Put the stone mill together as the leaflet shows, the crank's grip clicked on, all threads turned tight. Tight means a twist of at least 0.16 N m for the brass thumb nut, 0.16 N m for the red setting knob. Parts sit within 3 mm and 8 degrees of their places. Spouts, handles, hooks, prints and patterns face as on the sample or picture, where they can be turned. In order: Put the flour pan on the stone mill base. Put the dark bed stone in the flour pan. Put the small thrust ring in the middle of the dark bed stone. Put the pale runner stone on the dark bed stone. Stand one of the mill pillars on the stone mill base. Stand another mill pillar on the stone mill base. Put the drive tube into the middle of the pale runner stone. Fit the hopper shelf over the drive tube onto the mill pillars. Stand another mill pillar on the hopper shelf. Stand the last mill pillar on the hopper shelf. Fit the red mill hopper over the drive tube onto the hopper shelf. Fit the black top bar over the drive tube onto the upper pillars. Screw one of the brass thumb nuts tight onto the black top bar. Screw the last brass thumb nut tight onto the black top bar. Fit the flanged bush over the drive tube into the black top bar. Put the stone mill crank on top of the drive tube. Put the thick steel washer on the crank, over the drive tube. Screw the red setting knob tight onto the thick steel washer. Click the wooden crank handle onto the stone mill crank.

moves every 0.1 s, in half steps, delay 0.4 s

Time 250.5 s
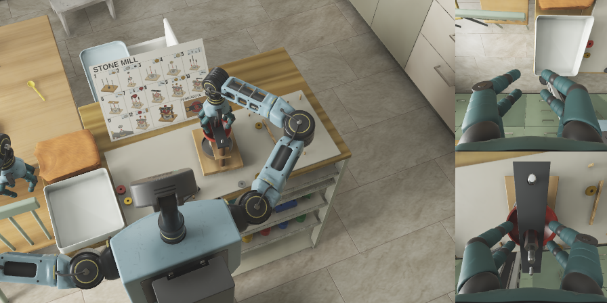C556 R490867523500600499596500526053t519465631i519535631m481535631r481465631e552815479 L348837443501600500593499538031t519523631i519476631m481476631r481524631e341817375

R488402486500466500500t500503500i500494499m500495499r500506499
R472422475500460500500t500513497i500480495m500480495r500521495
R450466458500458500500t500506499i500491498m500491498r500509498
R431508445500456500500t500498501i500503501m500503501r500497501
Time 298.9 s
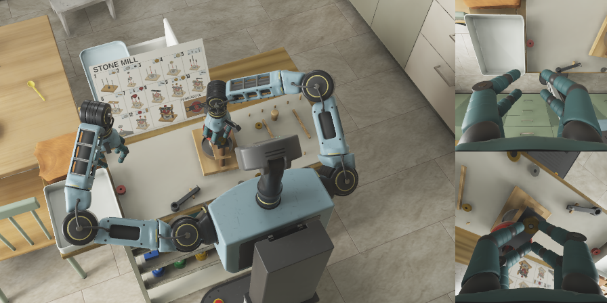C556 R492864507500600500434500425019t518482630i519518630m481505626r481495626e565789498 L411837468501600500593499538031t519523631i519476631m481476631r481524631e404817401

Rt501515495i498477490m500488494r500512494
Rt500505498i499492497m500496498r500504498
Rt500499500i500501500m500501500r500499500
Rt500497500i500503500m500503500r500497500
Rt500495500i500505500m500505500r500495500
Rt501494500i500506500m500512502r500488502
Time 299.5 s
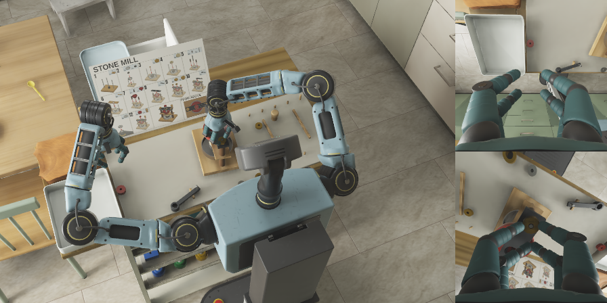C556 R492864508500600500432500427022t518481630i519519630m481506627r481494626e566789498 L411837468501600500593499538031t519523631i519476631m481476631r481524631e404817401

Ri500504500m500513503r500487503
Rt501499501m500512504r500488504
Rm500508503r500492503
Rm500505502r500495502
Rr500497501
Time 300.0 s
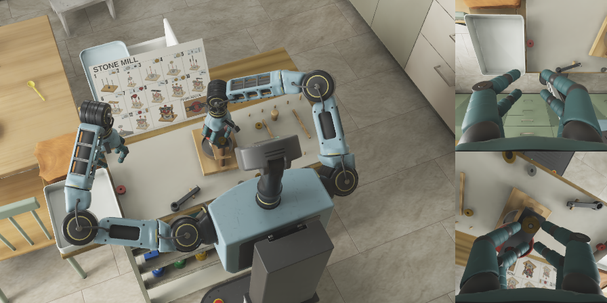C556 R492864507500600500431500427033t518475631i519525631m481516628r481484628e566789498 L411837468501600500593499538031t519523631i519476631m481476631r481524631e404817401

Rm500502500
hold
Rr500499500
R502500499500496500500
R501500496500480500500
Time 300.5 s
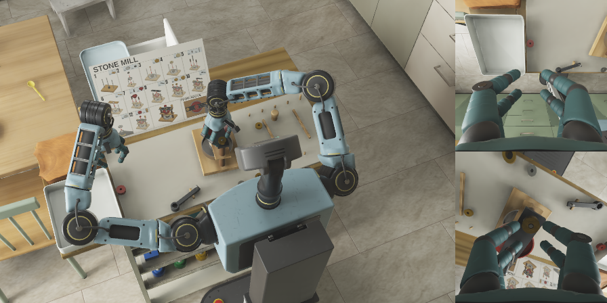C556 R492864508500600500431500427033t519476631i519525631m481524631r481476631e566789498 L411837468501600500593499538031t519523631i519476631m481476631r481524631e404817401

R498500493500456500500
R496500486500426500500
R497498482500402500500
R499498483500404500500
R500500487500422500500
R500500492500452500500
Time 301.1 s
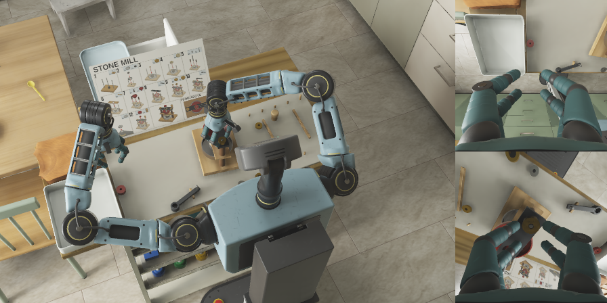C556 R491864507500600500439500421033t519476631i519525631m481525631r481475631e565789499 L411837468501600500593499538031t519523631i519476631m481476631r481524631e404817401

hold
hold
hold
hold
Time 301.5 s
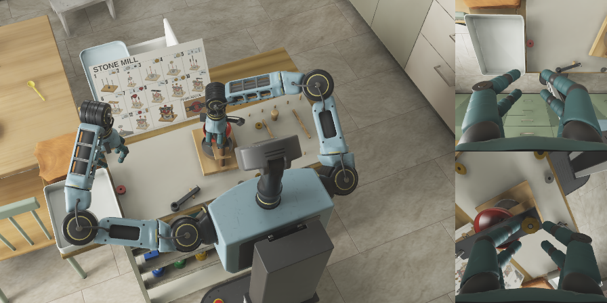C556 R490864505500600500492500400033t519476631i519525631m481525631r481475631e566793502 L411837468501600500593499538031t519523631i519476631m481476631r481524631e404817401

Rt500506500i500490501m500495500r500505500
hold
Rt500506499i500496500r500505500
Rt500501499m500495500r500505500
Rm500496500r500505500
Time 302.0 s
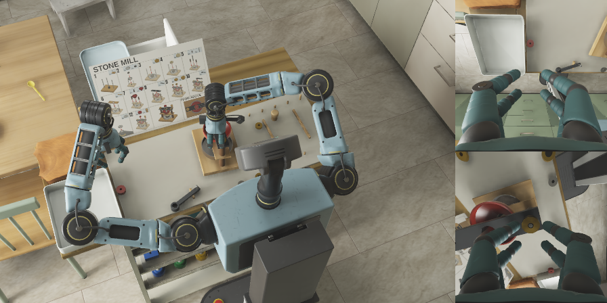C556 R490864504500600500498500400031t519477631i519524631m481524631r481476631e566793502 L411837468501600500593499538031t519523631i519476631m481476631r481524631e404817401

Rt500502500i500497499m500499500r500501500
Rt500510497i500485495m500489496r500511496
Rt500517494i500474489m500478490r500522490
Rt500522490i500468483m500472485r500528484
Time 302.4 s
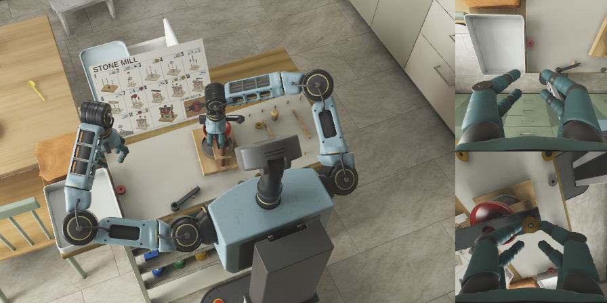C556 R490864504500600500498500400025t519480631i519521631m481518631r481482631e566793502 L411837468501600500593499538031t519523631i519476631m481476631r481524631e404817401

Ri500468484m500480489r500520488
R504498499500506500500t500522490i500467483r500517490
R504498501500516500500
R505498504500532500500
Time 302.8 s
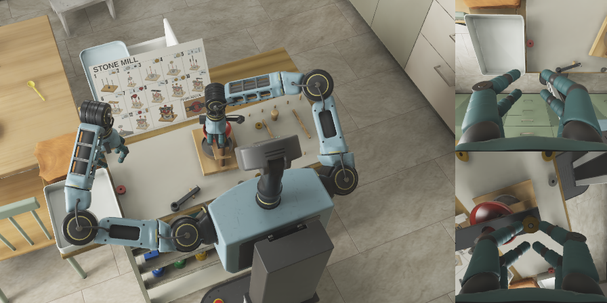C556 R490865504500600500498500400020t519482631i519518631m481506626r481495626e566793502 L411837468501600500593499538031t519523631i519476631m481476631r481524631e404817401

R505498506502550501500
R505498506502554501500e495484488
R505498506500550500500
R505498504500536500500
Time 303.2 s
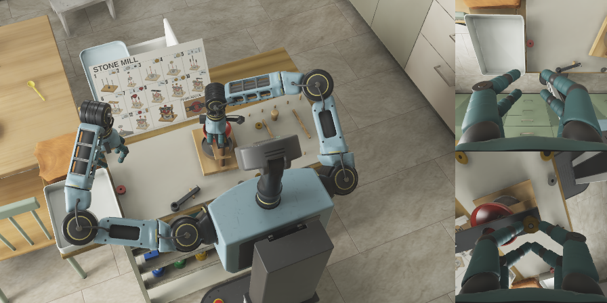C556 R490865505500600500490500400020t518482630i519518631m481506626r481495626e566793502 L411837468501600500593499538031t519523631i519476631m481476631r481524631e404817401

hold
hold
hold
hold
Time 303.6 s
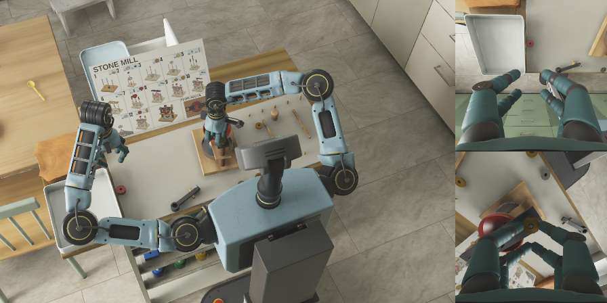C556 R491865506500600500465500406020t518482630i519518631m481506626r481495626e565791500 L411837468501600500593499538031t519523631i519476631m481476631r481524631e404817401

R504498499500512500500
R506498502500524500500
R507498504500532500500
R508498502500532500500
R506498502500524500500
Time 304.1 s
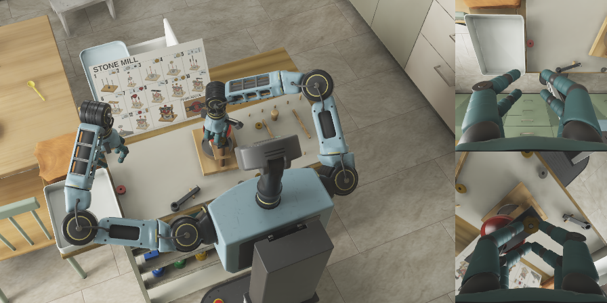C556 R491865506500600500460500408020t518482630i519518631m481506626r481495626e565791500 L411837468501600500593499538031t519523631i519476631m481476631r481524631e404817401

hold
hold
hold
R506498500500512500500
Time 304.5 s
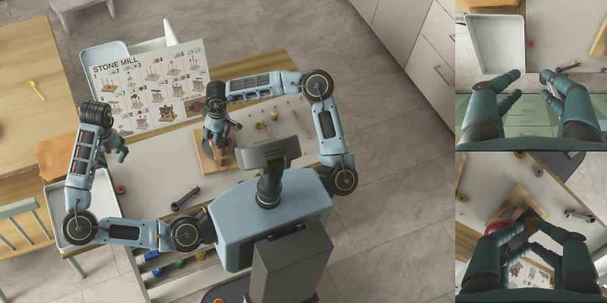C556 R491865507500600500447500415020t518482630i519518631m481506626r481495626e565790499 L411837468501600500593499538031t519523631i519476631m481476631r481524631e404817401

R506498502500524500500t501521491i499467483
R508498502500532500500i499467483
R508498502500532500500i499467483
R508498502500524500500i498467483
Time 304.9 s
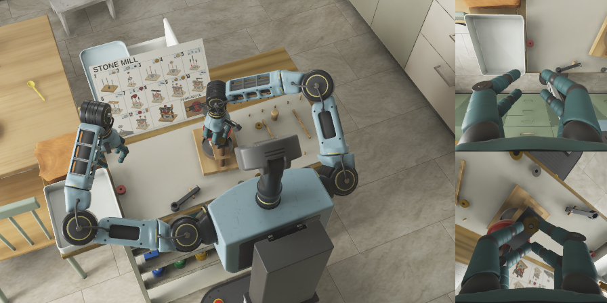C556 R491865507500600500442500418020t518482630i519518631m481506626r481495626e565790499 L411837468501600500593499538031t519523631i519476631m481476631r481524631e404817401

R507498498i498466483
Ri498467482
Ri498468482
Ri498468483
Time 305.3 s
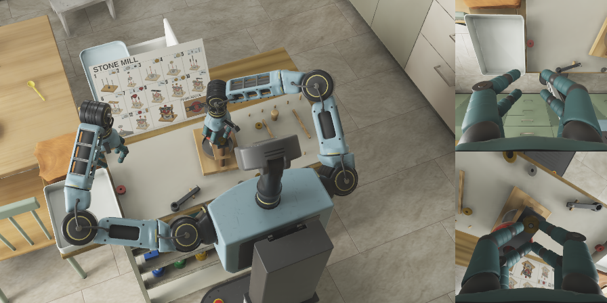C556 R491865508500600500431500427020t517482630i519519631m481506626r481495626e566789498 L411838468501600500593499538031t519523631i519476631m481476631r481524631e404817401

Ri498468483
Ri498468483
Rt501512496i499481492m500491495r500509495
Rt500501500i500498500m500499500r500501500
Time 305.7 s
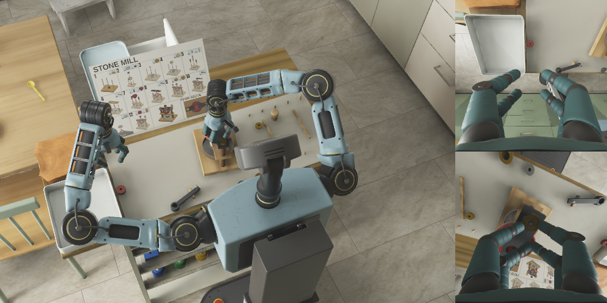C556 R492865508500600500427500432018t518483630i519517631m481506626r481495626e566788498 L411837469501600500593499538031t519523631i519476631m481476631r481524631e404817400

Rt500498500i500502500m500502500r500498500
Rt500496500i500504500m500504500r500496500
Rt500494499i500506499m500510501r500490501
Rt500493500i500507499m500512503r500487503
Rt500496501i500504500m500512504r500487504
Rt500499501m500509503r500490503
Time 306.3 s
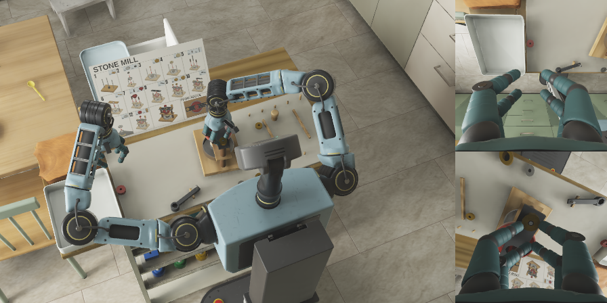C556 R492864508500600500427500432023t518480631i519519631m481508627r481493627e566788498 L411837468501600500593499538031t519523631i519476631m481476631r481524631e404817400

Rm500506502
Rm500504501r500496501
hold
hold
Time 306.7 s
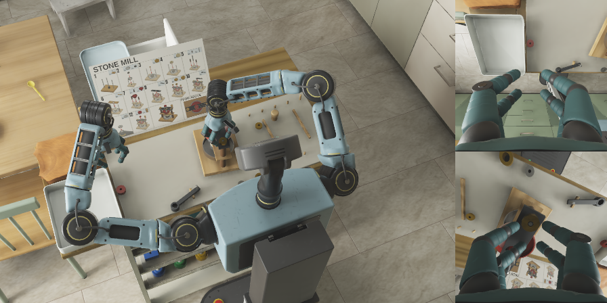C556 R492864508500600500427500432035t518474631i519525631m481519630r481481630e565788498 L411837468501600500593499538031t519523631i519476631m481476631r481524631e404817401

R502494499m500501500
R504486501
R512470510502494501500
R523456520502486501500t501496500i500504500m500505500r500495500
R544454534500472500500
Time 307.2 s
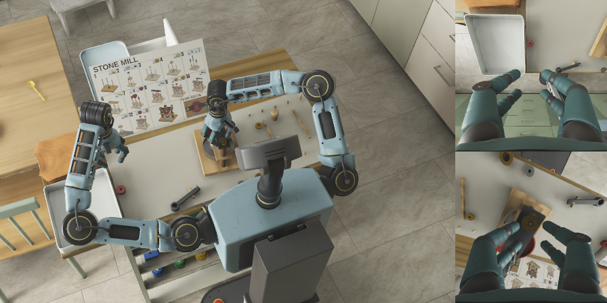C556 R492864508500600500427500432034t518475631i519525631m481524631r481476631e565788498 L411837468501600500593499538031t519523631i519476631m481476631r481524631e404817401

R564464544500458500500i500503500r500496500
R587496549500446500500t500499500
R603528546500440500500
R614562539500438500500
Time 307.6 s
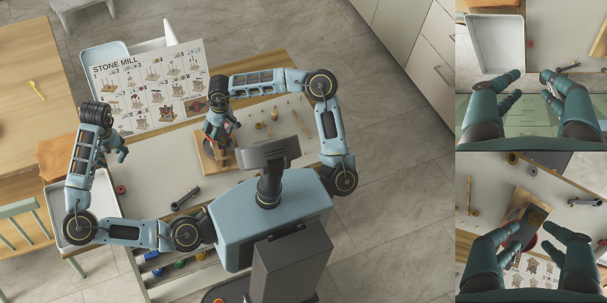C556 R495858511500600500432500426039t519472631i519527631m481527631r481473631e570787498 L411838468501600500593499538031t519523631i519476631m481476631r481524631e404817401

R613580534501436498500e590540519
R598592542501436498500
R574594558501434498500
R547596581501434498500
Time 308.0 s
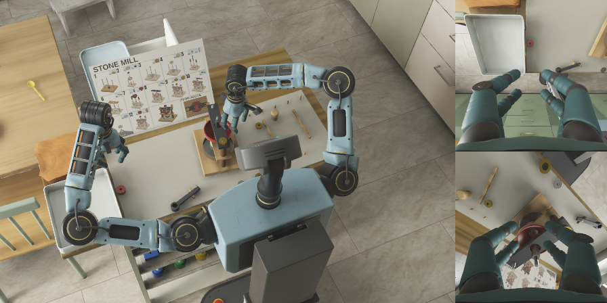C556 R511861519499600500460499408041t519471631i519528631m481529631r481471631e585791502 L411837468501600500593499538031t519523631i519476631m481476631r481524631e404817401

R524596599502436499500
R511590603502440499500
R503578595502448501500
R501558573502460501500
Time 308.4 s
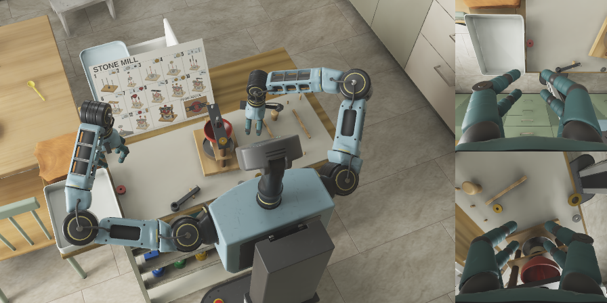C556 R525877528500600499499499400041t519471631i519528631m481529631r481471631e595800506 L411837468501600500593499538031t519523631i519476631m481476631r481524631e404817401

R500538550504474501500
R499518525504486501500
hold
hold
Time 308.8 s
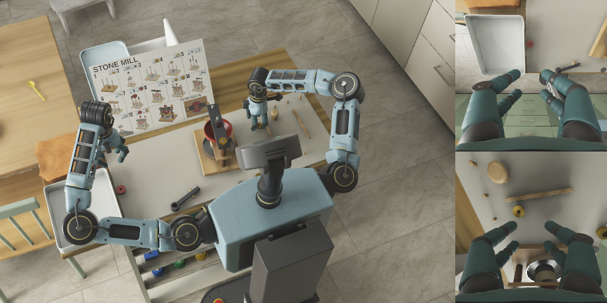C556 R526891545500600499530499405041t519471631i519528631m481529631r481471631e590811512 L411838469501600500593499538031t519523631i519476631m481476631r481524631e404817400

hold
hold
hold
hold
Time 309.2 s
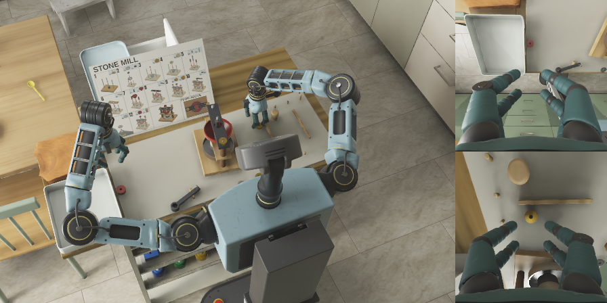C556 R525894548500600500536500407041t519471631i519528631m481529631r481471631e589813512 L411837468501600500593499538031t519523631i519476631m481476631r481524631e404817400

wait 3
R501504498
R501512498
R501526498
R502536499e498530508
R502544499
R501546498
R501538498500500500500
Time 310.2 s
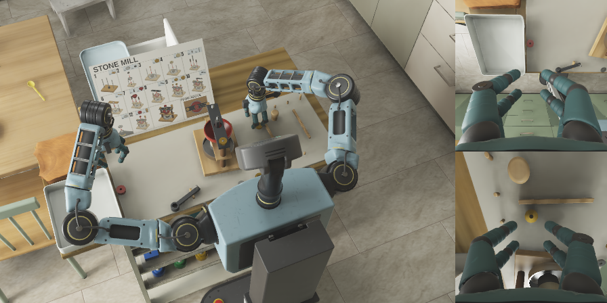C556 R525895548500600500536500407041t519471631i519528631m481529631r481471631e588814513 L411837468501600500593499538031t519523631i519476631m481476631r481524631e404817400

R502528499
R502518499
R502512499
hold
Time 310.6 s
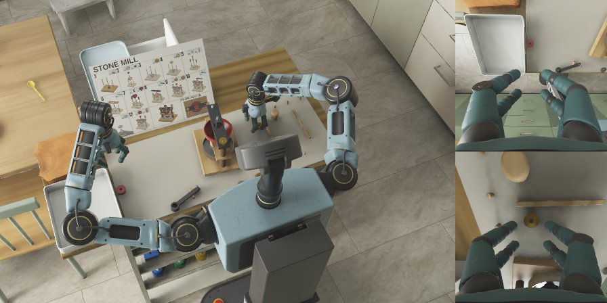C556 R525902548500600500536500407041t519471631i519528631m481529631r481471631e588819514 L411837468501600500593499538031t519523631i519476631m481476631r481524631e404817401

hold
hold
Rt500512500i500488500m500488500r500512500
hold
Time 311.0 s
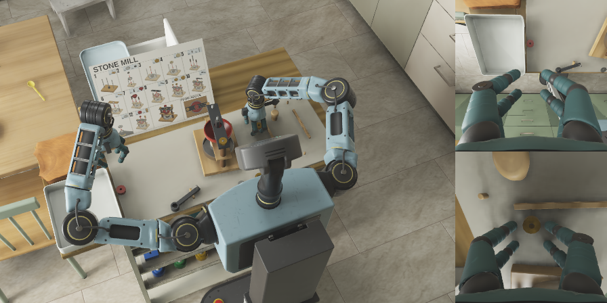C556 R525906548500600500536500407041t519471631i519528631m481529631r481471631e587820514 L411837468501600500593499538031t519523631i519476631m481476631r481524631e404817400

Rt500512500i500488500m500488500r500512500
Rt500503499i500496499m500496499r500504499
Rt500505497i500491496m500493497r500507497
Rt500509496i500484494m500489495r500512495
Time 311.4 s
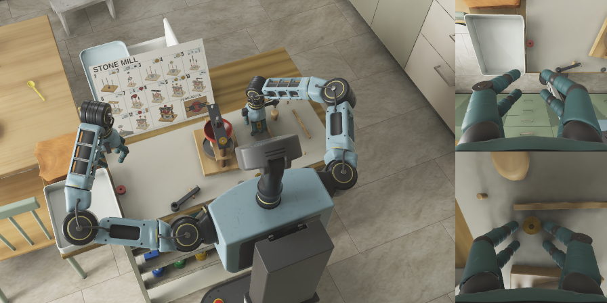C556 R525906548500600500536500407026t519479632i519522631m481522631r481478631e587820514 L411837468501600500593499538031t519523631i519476631m481476631r481524631e404817400

R501498498t500510496i500484493m500489495r500512495
R501494498t500512496i500483494m500490496r500510496
R501488498m500495498
R503478497r500503499
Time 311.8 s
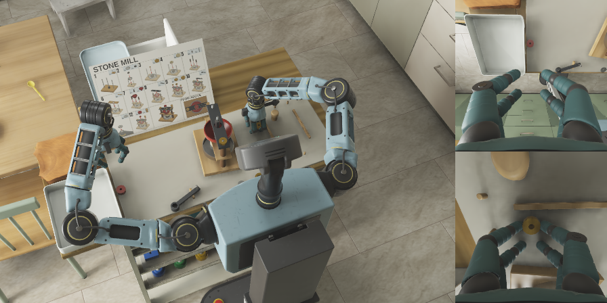C556 R525906548500600500536500407022t519481631i519519631m481513629r481487629e587820514 L411837468501600500593499538031t519523631i519476631m481476631r481524631e404817400

R503466497i500483494
R502456499
R502454499
R502462499
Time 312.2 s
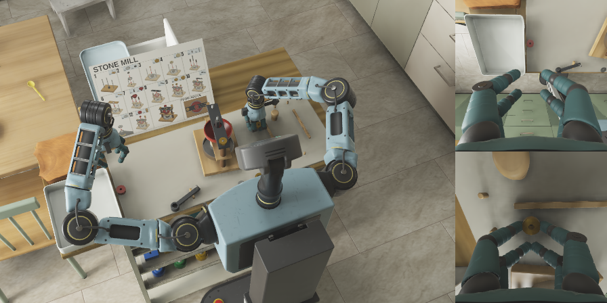C556 R525904548500600500536500407021t519482630i519519631m481507626r481494626e587819514 L411837468501600500593499538031t519523631i519476631m481476631r481524631e404817400

R502474499
hold
hold
hold
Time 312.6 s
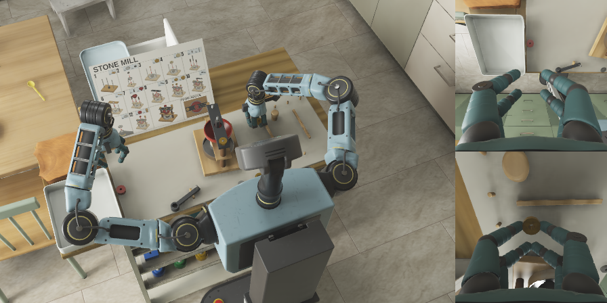C556 R525897548500600500536500407021t519482630i519519631m481507626r481494627e589816513 L411837468501600500593499538031t519523631i519476631m481476631r481524631e404817400

R499486498500494500500
R493470496500488500500
R486438492500472500500
R478410489500460500500
R469384486500446500500
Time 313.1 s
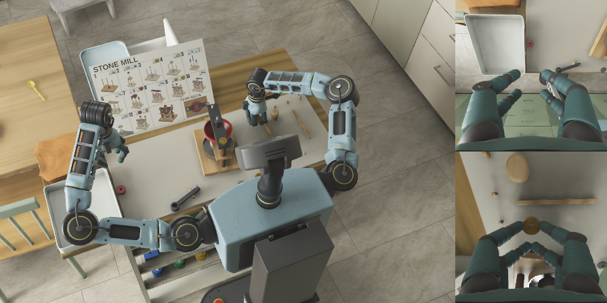C556 R525896548500600500536500407021t519482630i519519631m481507626r481494627e589816513 L411837468501600500593499538031t519523631i519476631m481476631r481524631e404817401

R459370483500436500500
R440376476500430500500e453458488
R422394468500430500500
R398420459500430500500
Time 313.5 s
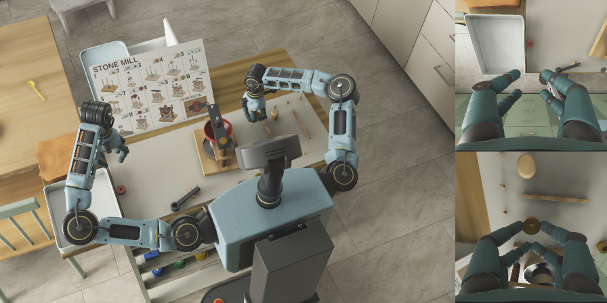C556 R522885547500600500552500414021t519482630i519519631m481507626r481494627e588811512 L411837468501600500593499538031t519523631i519476631m481476631r481524631e404817400

R382442454500430500500
R378460453500436500500
R388470456500444500500
R416480466499458502500
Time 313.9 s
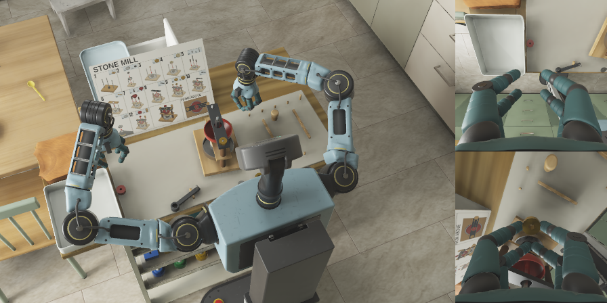C556 R511864543500600500581500442021t519482630i519519631m481507626r481494627e579805510 L411837468501600500593499538031t519523631i519476631m481476631r481524631e404817401

R445488475499472502500
R474494488501484502500
hold
hold
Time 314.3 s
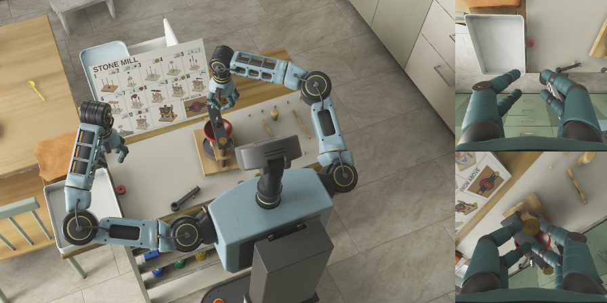C556 R493858537501600500596499472021t519482630i519519631m481507626r481494627e564805508 L411838468501600500593499538031t519523631i519476631m481476631r481524631e404817401

hold
hold
hold
hold
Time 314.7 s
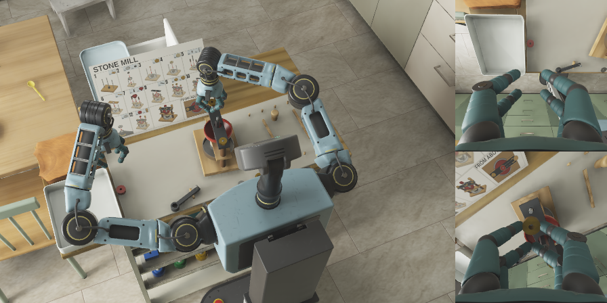C556 R485856534500600500599500486021t519482630i519519631m481507626r481494627e557806506 L411837468501600500593499538031t519523631i519476631m481476631r481524631e404817401

hold
hold
hold
R505498497
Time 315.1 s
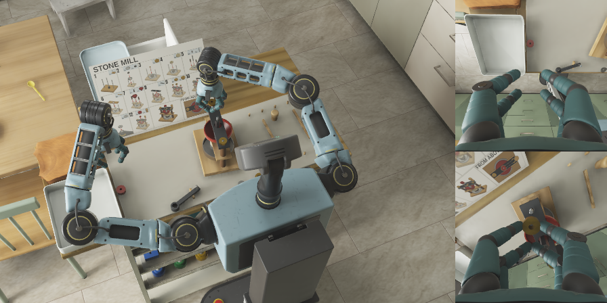C556 R485856534500600500599500486021t519482630i519519631m481507626r481494627e557806506 L411837468501600500593499538031t519523631i519476631m481476631r481524631e404817401

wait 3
R504502501
R505506506
R505514510t500510497i500482493
R505520512
R505524512
R504522507
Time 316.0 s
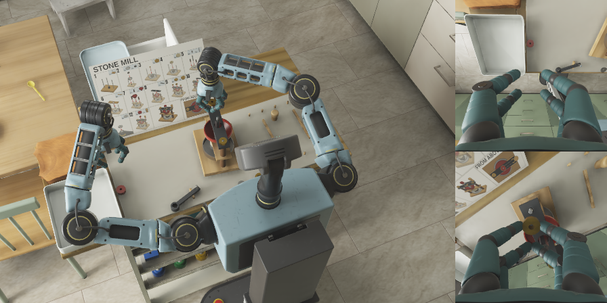C556 R485857534500600500599500486021t519482630i519519631m481507626r481494627e557806506 L411837468501600500593499538031t519523631i519476631m481476631r481524631e404817401

R503520503
R504518501
R504516499
R502514499
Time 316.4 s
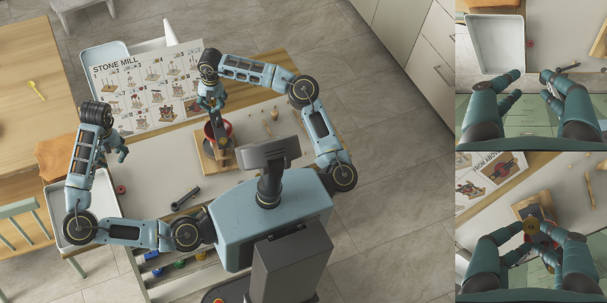C556 R486860536500600500599500485021t519482631i519519631m481507626r481494627e557808507 L411837468501600500593499538031t519523631i519476631m481476631r481524631e404817401

R503510497
hold
hold
R502504499
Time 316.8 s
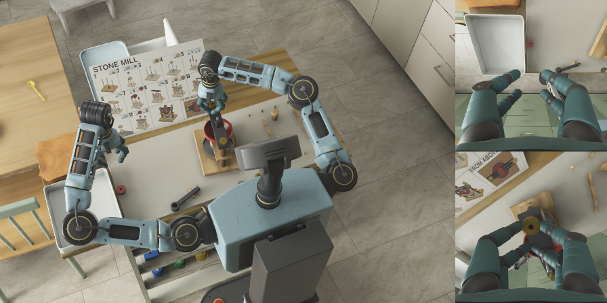C556 R486863537500600500599500485021t519482631i519519631m481507626r481494627e557809508 L411837468501600500593499538031t519523631i519476631m481476631r481524631e404817401

hold
hold
hold
R501504498500520500500
R496504499500546500500
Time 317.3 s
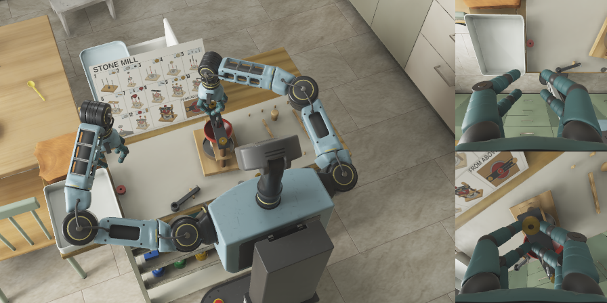C556 R486864537500600501599500485021t519482631i519518630m481507626r481494627e557809508 L411837468501600500593499538031t519523631i519476631m481476631r481524631e404817401

R491504502498578499500
R488504505498602501500e472496487
R489504509498618501500
R490504514499626502500
R493504515500628500500
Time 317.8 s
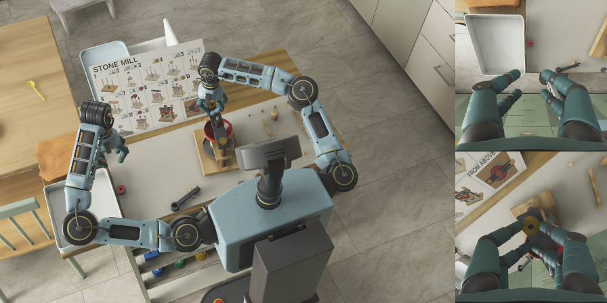C556 R485864537500600501596500470020t519481631i519518630m481507626r481494627e556809507 L411837468501600500593499538031t519523631i519476631m481476631r481524631e404817401

R495502517500628500500
R499502516500626500500
R503502518499626502500
R507502517499626502500
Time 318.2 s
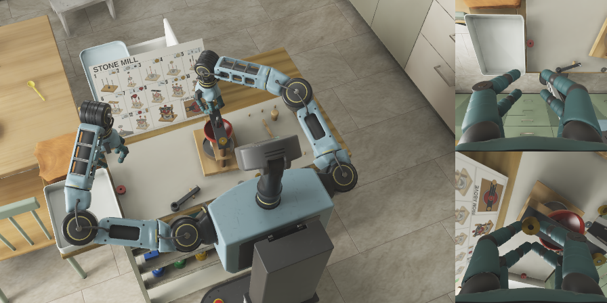C556 R482864539500600500556500417020t519481631i519518630m481507626r481494627e552808505 L411837468501600500593499538031t519523631i519476631m481476631r481524631e404817401

R512504516499628502500
R514504515500628500500
R517502513500626500500
R520502510500626500500
